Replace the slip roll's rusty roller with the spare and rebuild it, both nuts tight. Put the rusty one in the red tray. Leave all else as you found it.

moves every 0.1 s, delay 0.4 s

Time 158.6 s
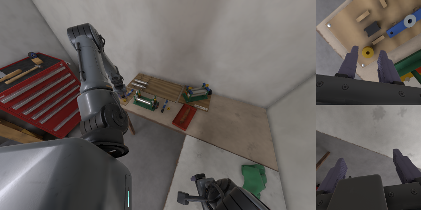C552 R541630241500600499514499401094e542513181 L425676408498600507594500534040e434542361 E582552

hold
hold
L500492501500498500500
L500483504501495500500
L504475512502491499500e491486491
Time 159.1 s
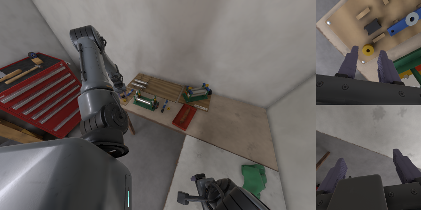C552 R541630241500600499514499401094e542513181 L425676408500600500594500534040e434543361 E582552

L510474520503488498500e492488492
L515480528504485497500
L520489534504483497500
L524495537503483497500
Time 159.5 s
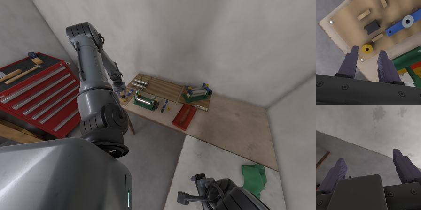C552 R541630241500600499514499401094e542513181 L425671409500600502592500539040e434541360 E582552

L525498538503484497500
L525499538503484497500
L524500538503483497500
L524501538504483496500
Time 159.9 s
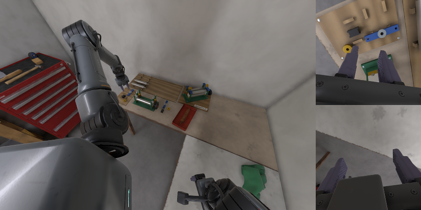C552 R541630241500600499514499401094e542513181 L433664422503600507580493559040e432540359 E582552

L524504536504484496497
L519513530503486496500
L514522523502487496497
L508523514502491498497
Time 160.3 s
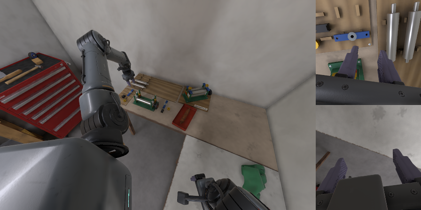C552 R541630241500600499514499401094e542513181 L444663439506599513562486577040e436549364 E582552

L503518506502495499500
L500509502
hold
L500500501
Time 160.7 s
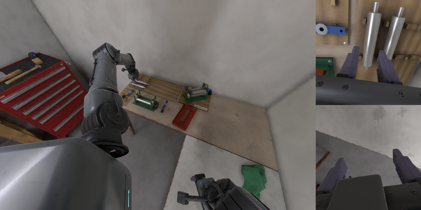C552 R541630241500600499514499401094e542513181 L451670451508598518543480588037e443562369 E582552

hold
hold
hold
hold
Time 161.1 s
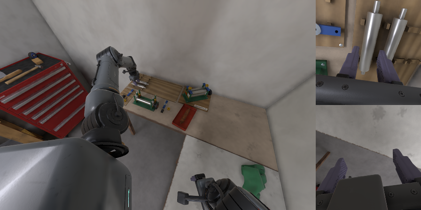C552 R541630241500600499514499401094e542513181 L452673452508598519541479589037e445566369 E582552

hold
L499500500
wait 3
L501508501
L501516503
L502521503
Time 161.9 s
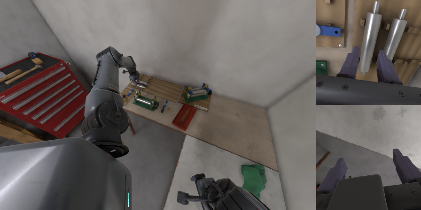C552 R541630241500600499514499401094e542513181 L452673452508598519541479589037e445567369 E582552

L501520504
L501517504
L502512503
L501506501
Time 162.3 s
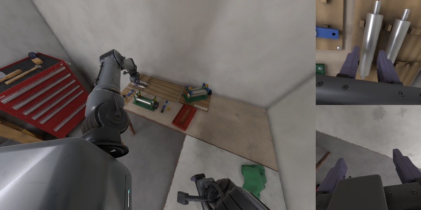C552 R541630241500600499514499401094e542513181 L452678453509598519541479589037e447570370 E582552

hold
hold
L500500501500500500463
hold
